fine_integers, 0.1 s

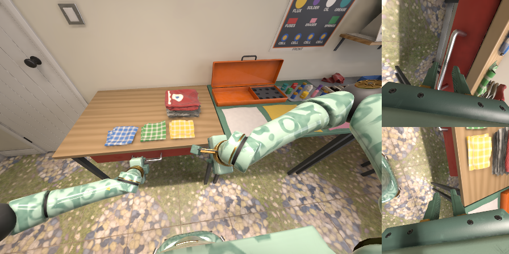R 384 -113 915, 46 14 -88, 88 1 47, 23. L 489 190 728, 71 1 -70, 70 0 71, 31. Base. Head -8 48. Camera 154 -11 1346, 66 -9 -74, -14 -99 0
38419,-11282,91515,19555,20419,6296,2328,48852,19023,72790,17545,17667,7409,3115,0,0,0,-1386,8365

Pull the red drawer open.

38427,-11286,91510,19556,20420,6297,2328,49237,19081,72400,17546,17662,7403,3115,-8,-15,0,-1392,8371
